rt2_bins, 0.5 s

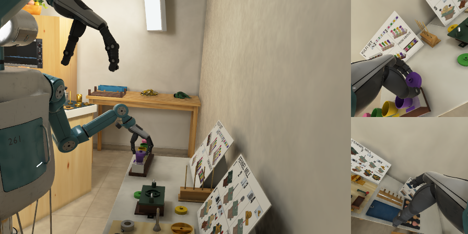R 438 -178 611, 0 0 -100, 100 0 0, 96, tips 15 -12 123, 21 106 124, 4 106 125. L 290 598 145, 0 1 -100, -95 -32 0, 44, tips 15 -17 124, 21 -76 125, 4 -76 125. Base. Camera 804 -838 662, -23 95 -21, 96 25 7

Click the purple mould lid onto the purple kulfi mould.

0 128 128 128 128 128 128 0 128 128 128 128 128 128 128 128 128 107 177 131 128 128 75 177 128 128 128 128 128 128 128 128 128 128 128 128
